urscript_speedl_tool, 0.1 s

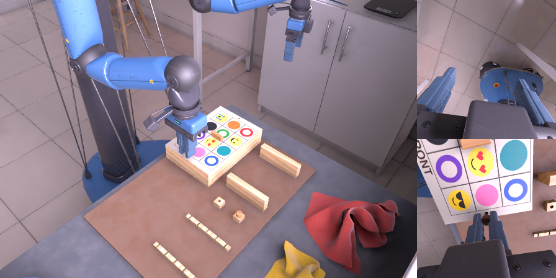R -52 644 639, 0 100 0, 74 0 -67, 12. L 287 635 1106, 0 100 0, -43 0 -90, 94. Base. Camera 1490, 0 69 72, 100 0 0

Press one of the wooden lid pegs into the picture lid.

speedl(in_tool([-0.003, 0.004, 0.007, 0.00, 0.00, 0.00]), a=5) # right
rq_move(254) # right
speedl(in_tool([0.000, 0.000, 0.000, 0.00, 0.00, 0.00]), a=5) # left
rq_move(0) # left
set_base([0.000, 0.000, 0.00])
